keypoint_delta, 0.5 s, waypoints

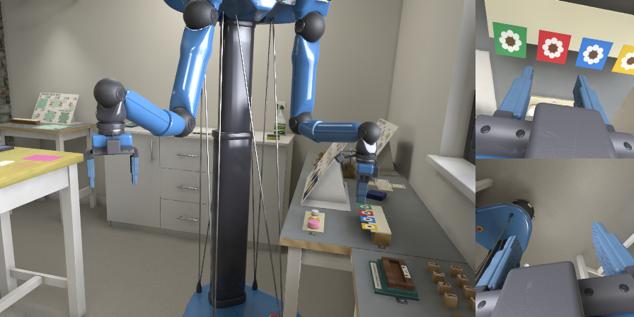R -312 279 916, 0 100 0, -92 0 -39, 94. L 440 393 1207, -1 100 0, -27 0 -96, 55. Base. Camera 1318, 1 22 98, 100 -4 0

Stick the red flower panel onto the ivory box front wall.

R500501499500500500500500500 L503504505504501502500499502 B500500500
